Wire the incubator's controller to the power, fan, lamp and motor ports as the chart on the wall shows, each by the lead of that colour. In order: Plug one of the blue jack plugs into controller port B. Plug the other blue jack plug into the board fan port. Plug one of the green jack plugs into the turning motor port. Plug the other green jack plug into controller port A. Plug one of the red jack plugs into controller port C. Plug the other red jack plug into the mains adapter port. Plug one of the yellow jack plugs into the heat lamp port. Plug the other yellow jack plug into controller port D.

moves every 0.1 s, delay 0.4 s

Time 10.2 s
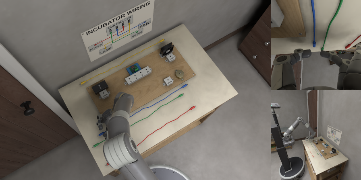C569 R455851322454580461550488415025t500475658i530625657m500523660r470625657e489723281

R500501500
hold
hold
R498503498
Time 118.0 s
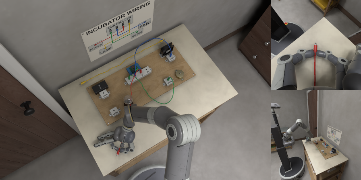C569 R478859298471578445406487531005t500483658i530624657m500511661r470624657e544725300

Ri500492505r500492505
Ri500492505r500492505
Ri500492505m500475482r500492505
R500497499i500492505r500492505e502499499
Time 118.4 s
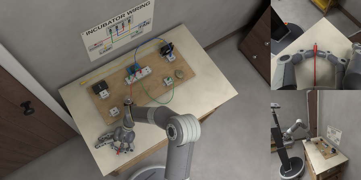C569 R478859298471578445406487531004t500483657i530615664m500511660r470618662e544725300

R501492499i500492504r500492505e502496496
R501490499i500493503r500492505e501494495
R500488499500500499500t500514492i500494503m500477484r500494504
R500483500t500511494i500494503m500482488r500493504
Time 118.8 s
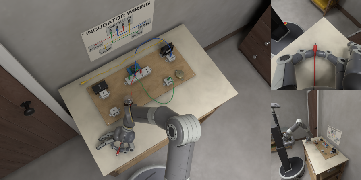C569 R478859298470579446406486531004t500483658i530606671m500511661r470614664e545725300

R501475502501500499500t500507496i500494503m500487492r500492504
R507467508504500498500i500497501r500493504
R513462514507499497500t500508496i500500499m500486492r500495503
R520464523509499496500t500509495i500502499m500484490r500496503
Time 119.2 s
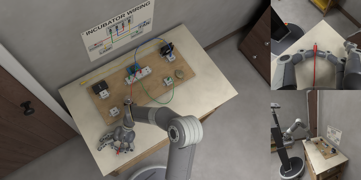C569 R478855298471579446406487531004t500483658i530597675m500510661r470605670e545722297

R525470530510499496500t500511493m500481488
R528475535510499496500t500513492m500479486r500498501
R530479536509499496500t500514491i500501500m500477484
R529482538509499496500t500516490m500475482
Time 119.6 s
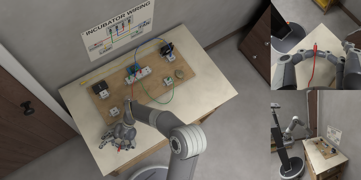C569 R481841301473583451405487530004t500483658i530592677m500510661r470597675e545712286

R528484538510499496500
R528485539511498496500
R527485540511498496500
R526486541511499496500
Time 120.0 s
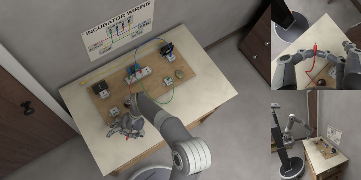C569 R493830316479591464404489527004t500483658i530594676m500510661r470594677e546704274

R525486542512499496500
R521486543513499495500
R518487544514498495500
R512488545515498496500
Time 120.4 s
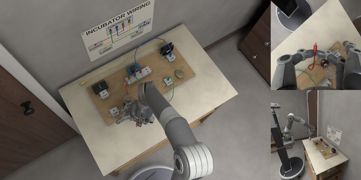C569 R506823334485596478403490523004t500483658i530595676m500510661r470594677e547703271

R507488545517498496500e500501501
R497489542518498496500
R488490537518497496500
R478492531518497496500
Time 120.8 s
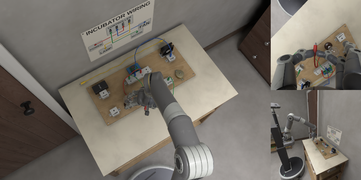C569 R516817353491600496402492519004t500483658i530595676m500510661r470594677e547703271

R469494525519498496500
R459497518519497496500
R453499512518497497500
R451501506517497498500
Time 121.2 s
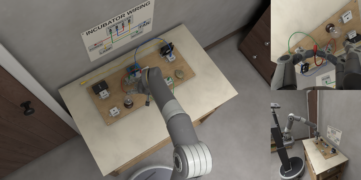C569 R516812372497598520401494514004t500483658i530595676m500510661r470594677e545703272

R450502502516497498500
R450505498515497498500
R450508496514497499500
R452511494513497499500e467505500
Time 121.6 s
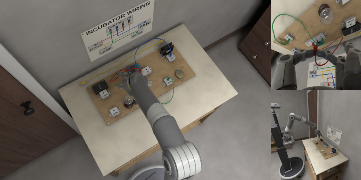C569 R500810382501589545401497510004t500483658i530595676m500510661r470594677e536702271

R453514492513498499500e467508502
R456518492513498499500
R459524492513497499500
R467529493512497499500
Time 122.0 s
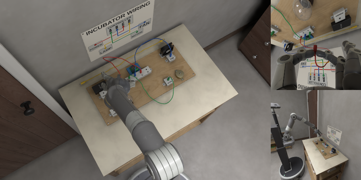C569 R482811383502579561400498506004t500483658i530595676m500510661r470594677e522703270

R478532494509498500500
R487531496506498500500
R495526497
R499519498502499500500t500514491i500499500m500479486
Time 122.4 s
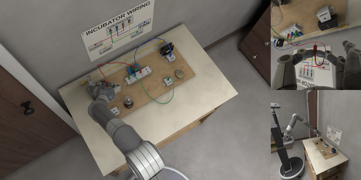C569 R461819381501564576400499501004t500483658i530595676m500510661r470594677e508708272

R500509499t500511493i500496501m500484490r500497501
R500503499500500500500t500508495m500488493
Ri500499500r500499500
Ri500502500r500501500
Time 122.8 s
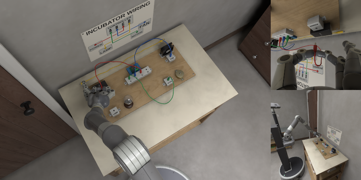C569 R454831380499557582400500499004t500483658i530595676m500510661r470594677e498715278

Ri500503499r500502499
hold
hold
hold
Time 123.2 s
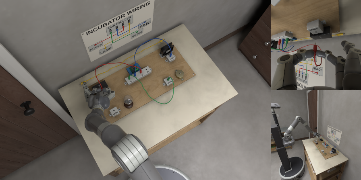C569 R454834379499556583400500499004t500483658i530591677m500510661r470592677e497717279

hold
hold
R500505500
R500511500500500499500
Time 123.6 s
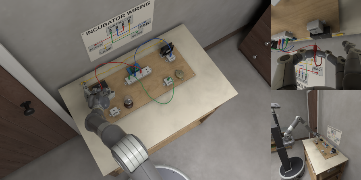C569 R454834379499556583400500499004t500483658i530594677m500510661r470593677e497717279

R500513500
R500512500500500499500
R500510500
R500509500500500499500
